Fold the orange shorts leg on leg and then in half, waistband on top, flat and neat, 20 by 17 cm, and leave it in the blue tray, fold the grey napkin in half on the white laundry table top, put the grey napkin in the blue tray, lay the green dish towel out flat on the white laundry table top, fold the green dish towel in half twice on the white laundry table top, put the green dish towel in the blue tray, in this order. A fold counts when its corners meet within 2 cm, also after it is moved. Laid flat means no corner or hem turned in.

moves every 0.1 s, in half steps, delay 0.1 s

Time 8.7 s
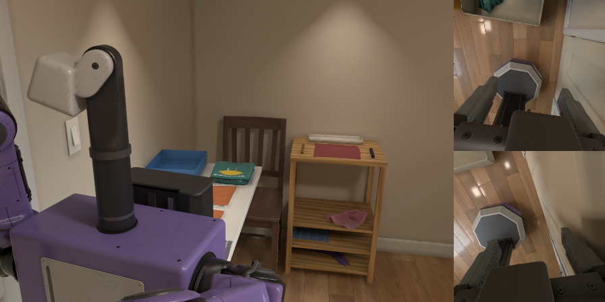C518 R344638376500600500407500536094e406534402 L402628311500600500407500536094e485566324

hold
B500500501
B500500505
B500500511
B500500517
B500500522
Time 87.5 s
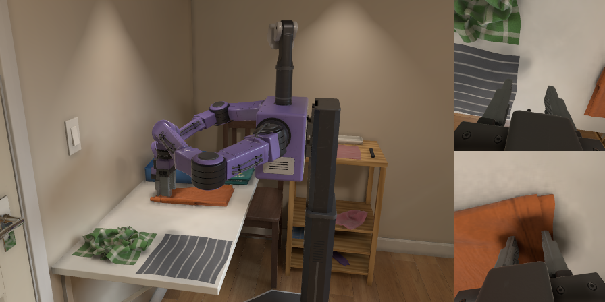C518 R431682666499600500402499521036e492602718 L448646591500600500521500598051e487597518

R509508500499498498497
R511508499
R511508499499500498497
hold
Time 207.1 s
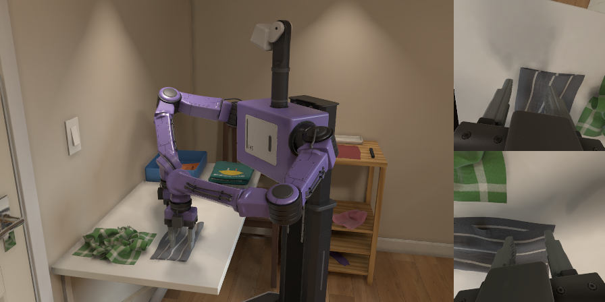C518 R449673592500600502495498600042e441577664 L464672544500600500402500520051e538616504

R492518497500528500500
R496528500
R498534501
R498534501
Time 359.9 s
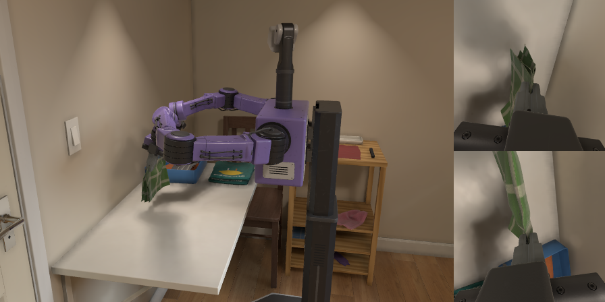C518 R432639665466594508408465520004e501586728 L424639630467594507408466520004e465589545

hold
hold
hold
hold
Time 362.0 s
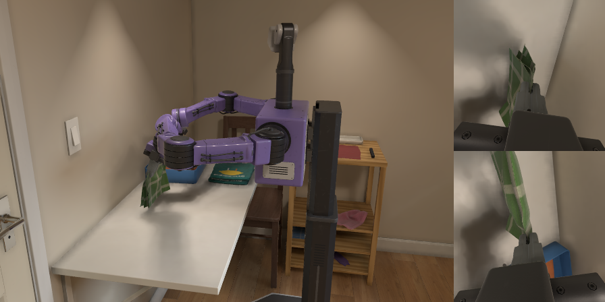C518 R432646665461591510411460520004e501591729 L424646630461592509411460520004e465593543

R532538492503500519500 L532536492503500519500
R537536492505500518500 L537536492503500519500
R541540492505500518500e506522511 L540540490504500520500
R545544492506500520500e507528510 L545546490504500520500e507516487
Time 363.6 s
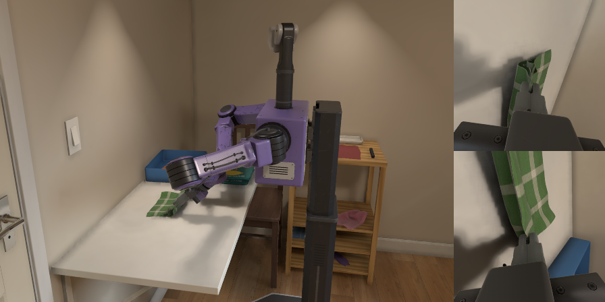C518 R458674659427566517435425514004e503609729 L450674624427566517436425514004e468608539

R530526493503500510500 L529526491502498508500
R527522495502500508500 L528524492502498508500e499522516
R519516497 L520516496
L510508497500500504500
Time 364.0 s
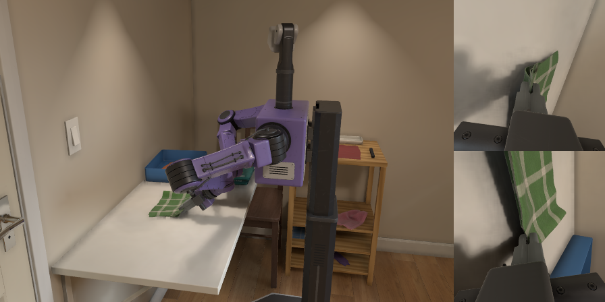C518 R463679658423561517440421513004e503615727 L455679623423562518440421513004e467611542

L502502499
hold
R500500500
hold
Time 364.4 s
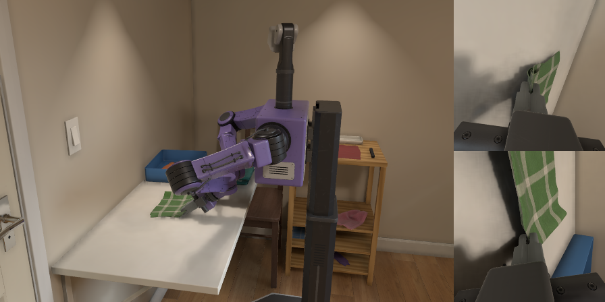C518 R464680658422560517441420513004e503616726 L456680622422560518441420513004e467612543

hold
R498498501501502502510 L498498501500500500510
R495496503500500500517 L496496500500500500516
R492494502500500500500 L492492502
R494496501
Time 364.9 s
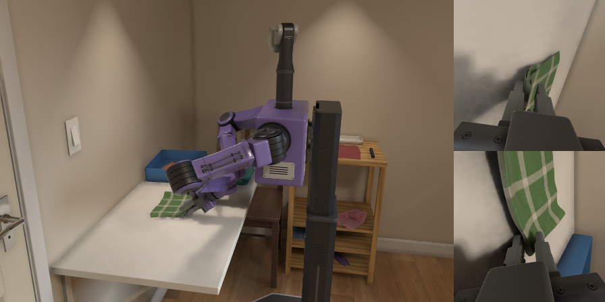C518 R464679658422560518441420513020e503616726 L456679622422560518441420513020e467612543

R502496499499500498500 L503494501499500498500
R514496497500500496500 L514496497499500494500
R522496495498500492500 L522498495498500492500
R524498494497500490503 L524498494499500489503
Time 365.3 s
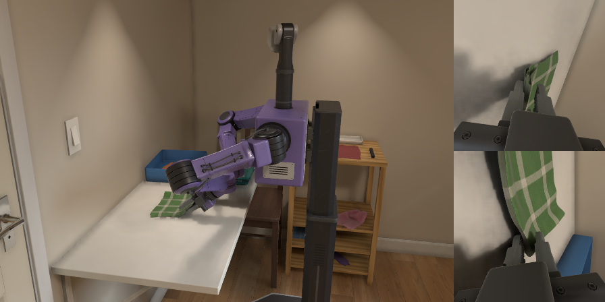C518 R464679658423561517440421513021e503615727 L456679622423561517440421513020e467612542

R524496494496500484500e506500508 L524496494497500486500
R522494495495500478500 L522494495495500478500
R522492495495500473500 L522492495493500474500
R520490496494500471504 L520492496493500470504
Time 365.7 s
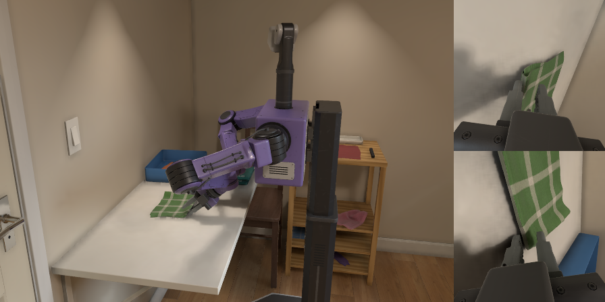C518 R468678657428568516434426514024e504615728 L460678621428568516434426514023e468611541

R514482497494500467500 L514482497493500465500
R508470498491500462500 L505470497491500462503
R502462499491500457500e507462521 L502460499492500459500e509480475
R496458500491500457500e508466519 L496458500492500459500
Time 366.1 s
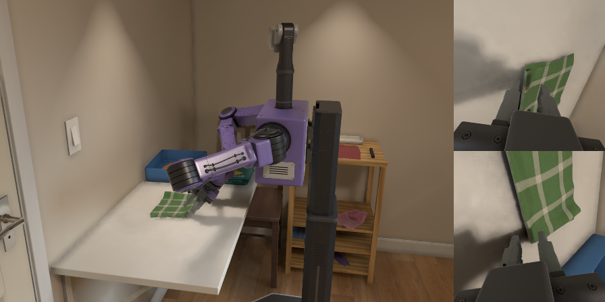C518 R471675657442580514421441517028e504610730 L463675621443581513421441517030e469608537

R475462504491500462500 L473464492493500461500
R452468507491500466503 L448474482493500465500
R433474510493500470500 L426480476492500468500
R426476510494500471500e492488493 L420484472493500470500
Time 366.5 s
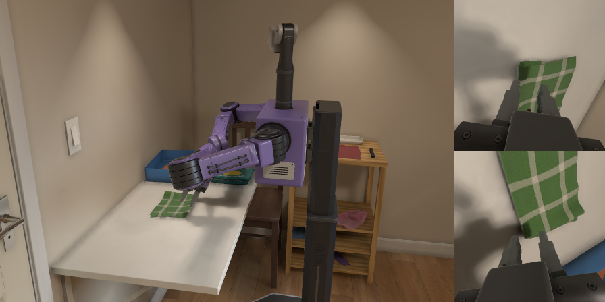C518 R468669657462592509410461519031e505604733 L459669620462592509410461520030e470605532

R424476511494500471500e489494488 L417482471494500471500
R427478511492500472500 L417482471494500471500
R427478511492500472500 L418482473494500471500
R427476511492500472500 L418482473494500471500e488490520
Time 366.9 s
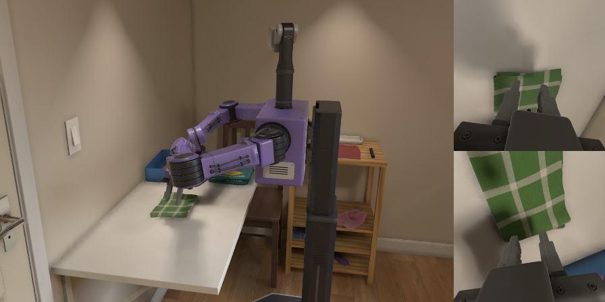C518 R455665659479598505405478521031e503602731 L445666615479598505405479521030e471601530

R425476512494500471500 L418482473494500471500e487492523
R431476511495500473500 L422482473495500473500
R452482507495500482500 L445486481497500481500
hold
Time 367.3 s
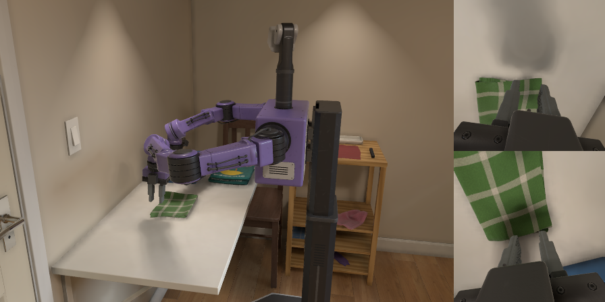C518 R442661661496600502402496521031e499600724 L431663610496600502402496521030e469599534

R494496501
hold
hold
L512516505498496501511
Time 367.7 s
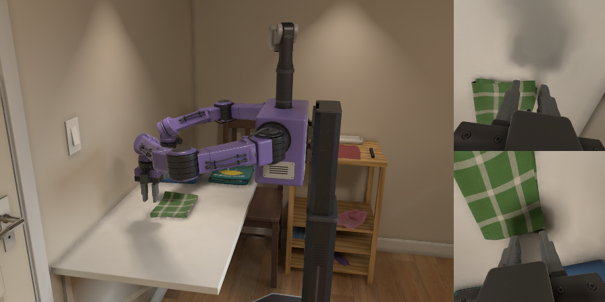C518 R439660661500600500402500521031e497600722 L428662609500600501402500522030e468599536

L523534510498494501522
L535546515499492498500
L538548516499492498511
L537550514499492498500
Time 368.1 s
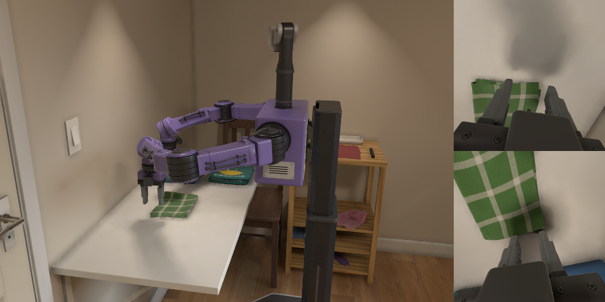C518 R439660661500600500402500521031e497600722 L431667611500600500402500519052e468601536

L537550514500490500511
L537550514500490500500
L535546515502492499500
L526532511
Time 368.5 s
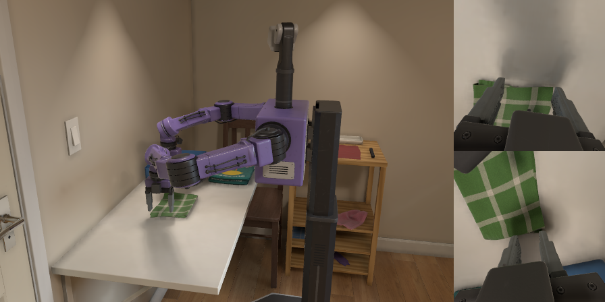C518 R439660661500600500402500521031e497600722 L437675613501600500401501513074e468605537

L514516506500498500500
hold
hold
L500500500
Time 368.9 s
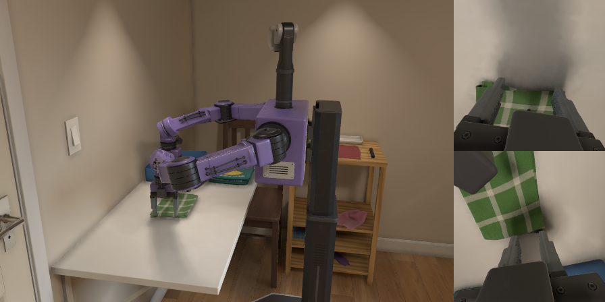C518 R439660662500600500402500521031e497600722 L440679614501600500401501511074e468607537

hold
L500506500
L500512500500502500500
L500516500500504500500
L498516501500506500500
L498516501500506500500
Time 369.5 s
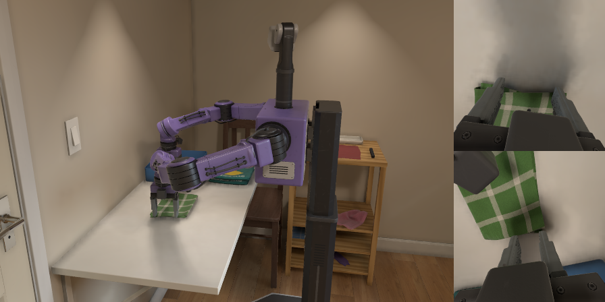C518 R439660661500600500402500521031e497600722 L440681614501600500401501512074e468608538

L499516498
L499512498
L499508498500502500504
hold
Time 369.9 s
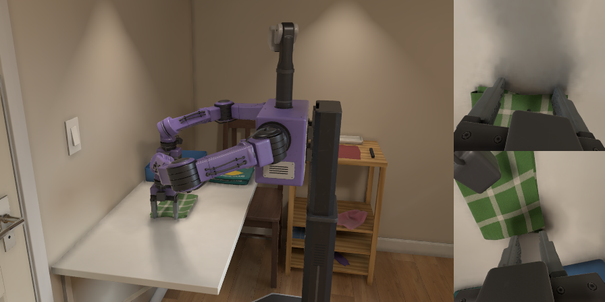C518 R439660662500600500402499521031e497600722 L440683615501600500401501515074e468608538

L498508501500504500504
L496506502
L495506503499504498504
L494506501499504498500
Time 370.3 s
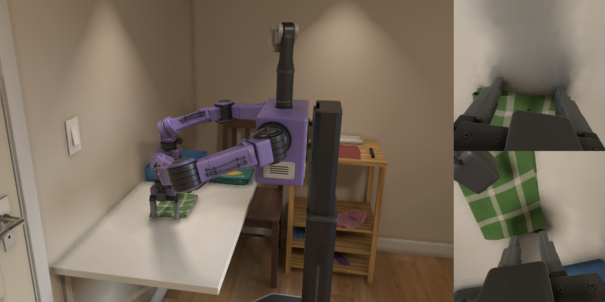C518 R440660661499600500402499521031e497600722 L440683615500600500401500517081e468608538

L494506501499504498504
L494506501499504498500
L495506503499504498503
L495506503499504498500
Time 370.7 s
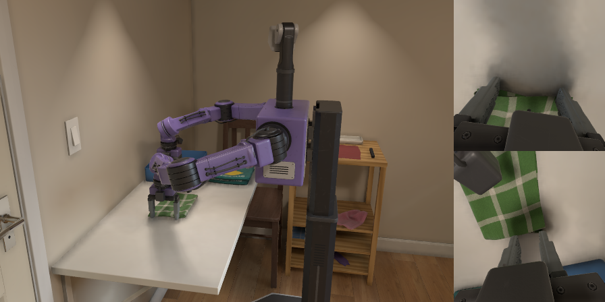C518 R440660661499600500402499521031e497600722 L439683615501600500402501519088e468608539

L495506503499504498500
hold
hold
hold
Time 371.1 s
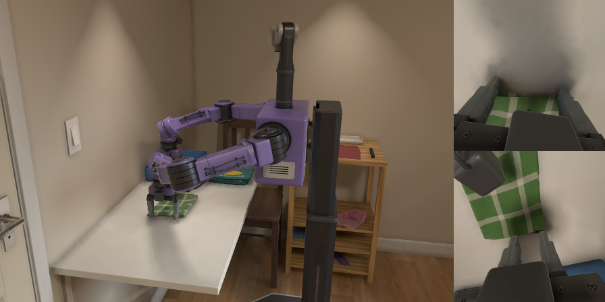C518 R440660661499600500402499521031e497600722 L438683615501600500402501521091e468608539

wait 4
R512506498 L500494500
R528512497502500499504e509510513 L500480500500502500497
R538516496 L500468500e501492493
R542516494 L503462501501500502490
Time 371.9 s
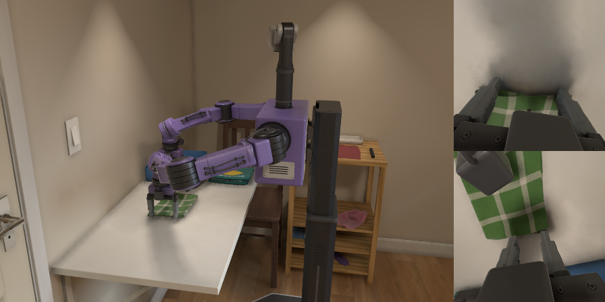C518 R442661661500600501402500521035e498600723 L438681615501600500402501522088e468608539

R544516493 L521472505
R544516493500500500504 L540482508500500500489
R542518494 L557492513
R542518494 L562494515500500500490
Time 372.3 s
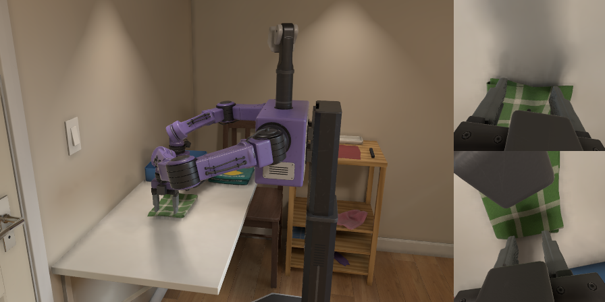C518 R449664660499600501402499521039e500602726 L442677616500600501402500522067e468606538

R542516494 L563496517
R543516491499500498504 L565496516500500500489
R542516494 L565496516
R542518494e511514512 L560498516
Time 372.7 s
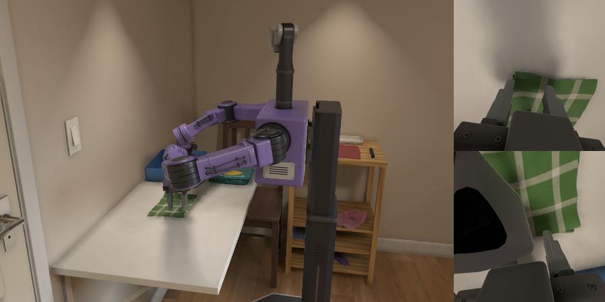C518 R456666659500600501402500521043e501602728 L453676619500600501402500522046e468606537

R542516494 L542508512
R544516493500500500504 L522518507
R543516491 L507526501
R542518489 L500530500
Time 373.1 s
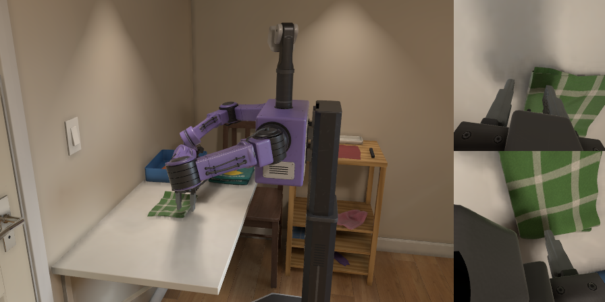C518 R462669658500600500402500521047e503604731 L460677621500600501402500522046e468607538

R528526492 L499532498e501520506
R514536497 L498530501497498499496
R504544500 L496522502
R502546499e502528495 L495510503498500501493
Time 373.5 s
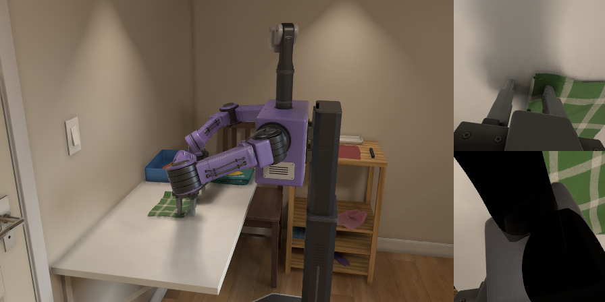C518 R468674657500600500402500521047e504606731 L460683621500600501402500522042e469610538

R502548499e501530493 L494506501
R499546498503500501495e500528491 L494504501499500498495
R496534500 L492506502
R494516501502500499495 L494504501499500498496
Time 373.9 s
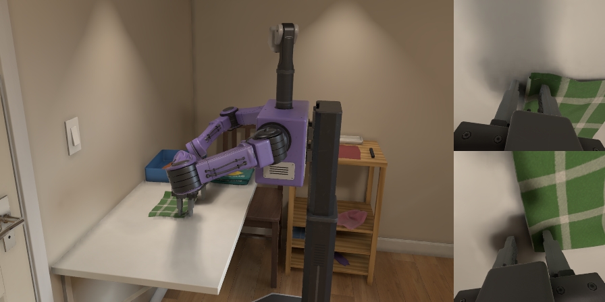C518 R468682657500600500402500521042e505610731 L459683621499600501402499522032e468610539

R492504502 L494506501
R493502504500500500496 L494506501499500498495
R490504503 L491506500
R492502502500500500496 L491506500499500498496
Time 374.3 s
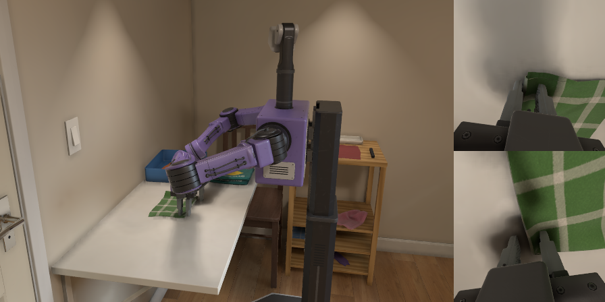C518 R467683657500600501402500521032e504611730 L458683621500600500402500521023e468610539

R490502503 L491506500
R492502502500500500495 L491506500500500500494
R490504503 L491506500
R492502502500500500496 L491506500500500500493
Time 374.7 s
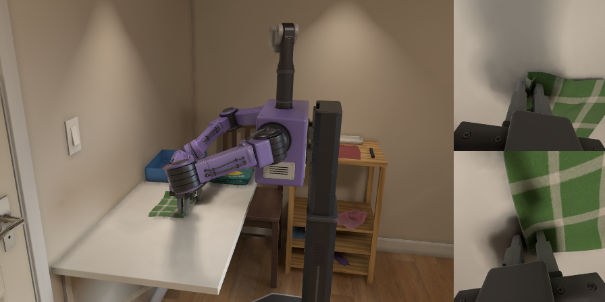C518 R466683657500600501402499521023e504611730 L457683621500600500402500521014e468610540

R490502503 L489506501500500500493
R492502502499500498495 L489506501
R490504503 L489506501
R490502503500500500493 L489506501
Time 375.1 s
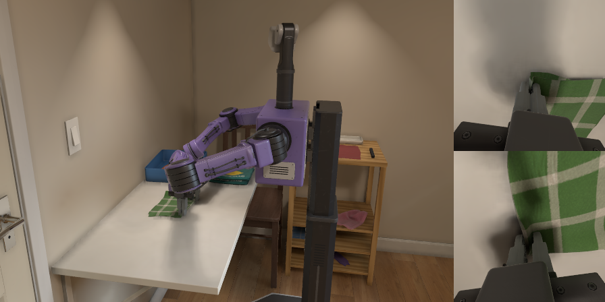C518 R465683657500600501402500521014e504611730 L456683622500600500402500521005e468610540

R490502503500502500493
R490502503
R492504502500500500495
R492502502500500500500
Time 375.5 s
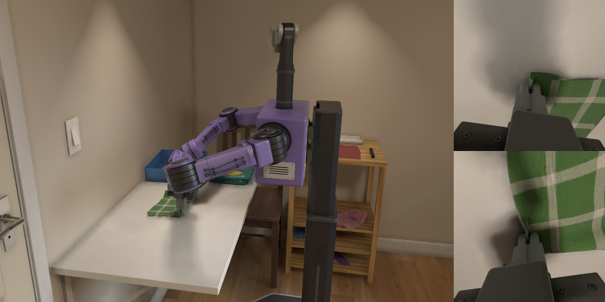C518 R464683658500600501402500522002e504611729 L455683622500600500402500521005e467610541

hold
hold
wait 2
R495494503 L496496500
R493486504 L494486501
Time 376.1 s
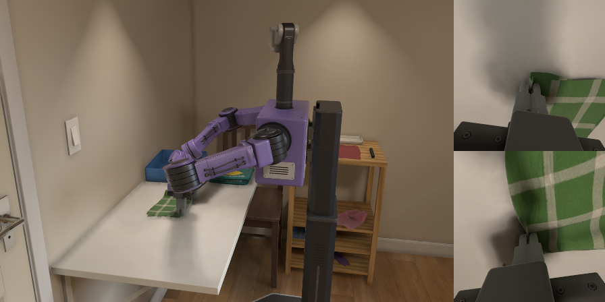C518 R463683658499600501402499521002e503611729 L455683622500600500402500521005e467610541

R490478503e498492501 L494478501
R490472503500498500500e498490501 L492472502502500499495
R480462504e498488501 L481462503
R468452508501498502500 L465450507501498502500
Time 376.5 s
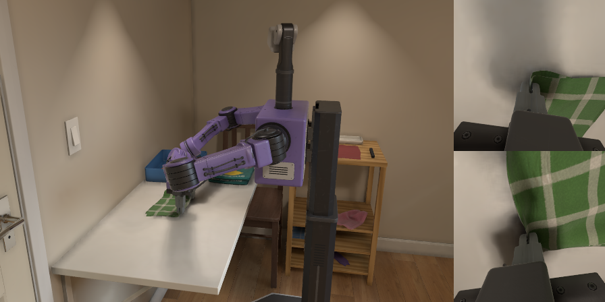C518 R462680658500600501402500521002e503609729 L454680622500600500402500521004e467609541

R455446510502500504500 L454444511500498504500
R452444512502500504500 L452442512500500504500
R449442511501500506500 L451442510500500504500
R451440510e493476495 L451440510501500506500
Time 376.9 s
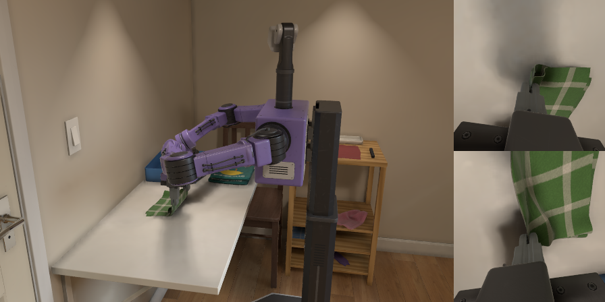C518 R456671660498600501402498521002e502605729 L448671624498600501402498521003e466604542

R451440510501500506500 L451442510
R451440510 L451442510501500506500
R451442510501500506500 L452442512
R452444512 L454442511501500506500
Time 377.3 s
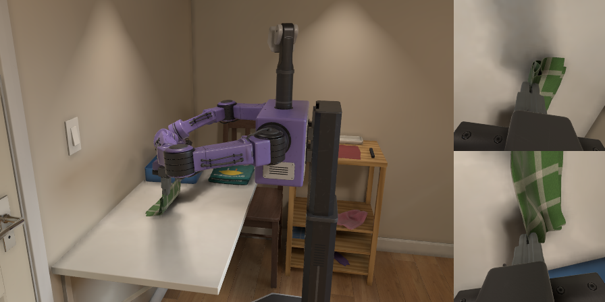C518 R447661661495600502402495521002e500600727 L439661625495600501402495521003e465599544

R462450509500500504500e492482489 L462448509
R470454507 L470454507e497486511
R478460505502500504500e495492496 L478462505501500502500e497488508
R481462503e494482492 L480462506e499486507
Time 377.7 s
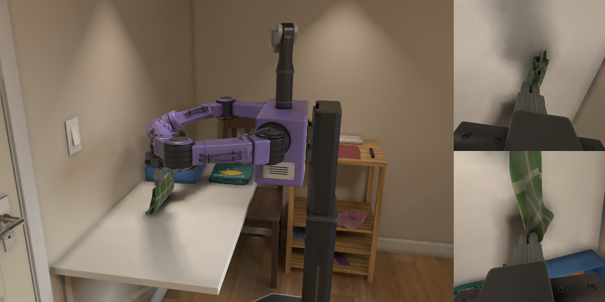C518 R440652663493600502402493521002e499596725 L432652627493600502402493521003e464594547

R481464503 L481464503501500502500e499480507
R483464502501500502500 L484464504e499482507
R488476504 L488476502499500503500
hold
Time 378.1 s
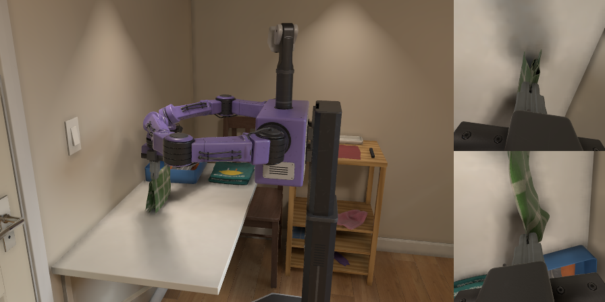C518 R437646664492600503402492520002e498594724 L429646628492600502402492521003e464591548

L498496501
hold
R500500500
hold
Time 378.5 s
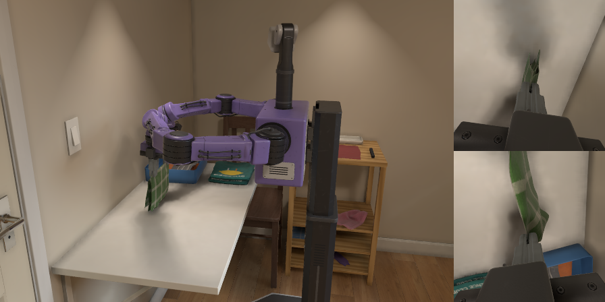C518 R436644664492600503402491520002e498593724 L428644628491600502403491521003e464591549

hold
hold
hold
hold
